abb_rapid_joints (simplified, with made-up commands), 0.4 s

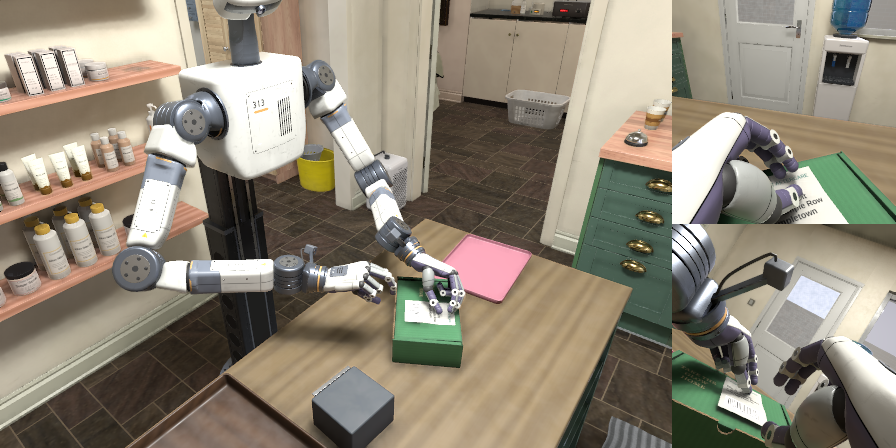R joints 13 41 -49 107 -55 -16 98, 534 -81 128, 60 44 -67, 60 31 74, 36, tips 15 21 125, 24 73 125, 6 72 125, -10 40 66, -21 39 60. L joints 27 14 -51 84 -23 -46 108, 648 4 87, 50 -51 -70, -84 -48 -24, 12, tips 16 -34 124, 24 -60 125, 6 -62 126, -10 -40 66, -21 -39 60. Torso joints 824. Base. Camera 1027 -797 820, -57 65 -50, 76 64 -4
T_ROB_R: MoveAbsJ [13.1,41.3,-49.1,107.4,-55.3,-15.5,97.9], v10, fine, tool0;
T_ROB_R: g_MoveTo 36.0;
T_ROB_R: Set_thumb [15.0,21.2,124.6];
T_ROB_R: Set_index [23.6,72.5,125.0];
T_ROB_R: Set_middle [6.3,71.9,125.1];
T_ROB_R: Set_ring [-10.0,40.2,66.1];
T_ROB_R: Set_little [-21.5,38.6,59.9];
T_ROB_L: MoveAbsJ [27.3,13.8,-50.9,84.2,-23.1,-46.1,107.9], v10, fine, tool0;
T_ROB_L: g_MoveTo 11.9;
T_ROB_L: Set_thumb [15.9,-33.9,124.3];
T_ROB_L: Set_index [23.7,-60.1,125.1];
T_ROB_L: Set_middle [6.3,-61.6,125.5];
T_ROB_L: Set_ring [-9.6,-40.2,65.8];
T_ROB_L: Set_little [-21.2,-39.1,59.6];
Set_torso [823.6];
Set_base [0.0,0.0,0.0];

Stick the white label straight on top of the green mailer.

T_ROB_R: MoveAbsJ [13.9,44.3,-49.6,110.0,-52.5,-16.6,97.3], v40, fine, tool0;
T_ROB_R: g_MoveTo 59.0;
T_ROB_R: Set_thumb [15.0,9.2,124.6];
T_ROB_R: Set_index [23.6,84.5,125.0];
T_ROB_R: Set_middle [6.3,84.4,125.2];
T_ROB_R: Set_ring [-10.0,40.2,66.2];
T_ROB_R: Set_little [-21.2,38.6,60.0];
T_ROB_L: MoveAbsJ [27.4,14.1,-50.9,85.3,-21.9,-47.5,106.8], v20, fine, tool0;
T_ROB_L: g_MoveTo 19.6;
T_ROB_L: Set_thumb [11.7,-28.2,124.6];
T_ROB_L: Set_index [23.7,-60.2,125.1];
T_ROB_L: Set_middle [6.3,-64.4,127.3];
T_ROB_L: Set_ring [-9.6,-40.4,65.0];
T_ROB_L: Set_little [-21.0,-39.1,59.7];
